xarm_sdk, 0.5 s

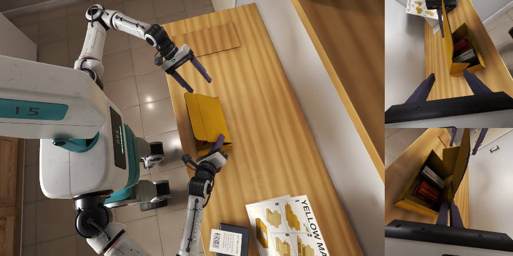R 498 -27 981, 47 71 -53, 70 6 71, 6. L 463 204 1037, 49 -56 -67, -80 3 -60, 90. Base. Camera 399 -259 1852, -1 33 -94, 98 -20 -8
right.set_servo_cartesian([497.8, -26.8, 981.1, 126.5, -27.7, 127.2])
right.set_gripper_position(42)
left.set_servo_cartesian([462.9, 204.0, 1037.2, -137.9, -25.5, -113.2])
left.set_gripper_position(600)
base.move(0.0, 0.0, 0.0)

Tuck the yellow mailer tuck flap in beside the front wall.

right.set_servo_cartesian([498.7, -27.0, 978.9, 127.0, -27.7, 127.0])
right.set_gripper_position(36)
left.set_servo_cartesian([459.3, 195.2, 1086.1, -155.1, -15.2, -99.8])
base.move(0.0, -0.1, 0.0)
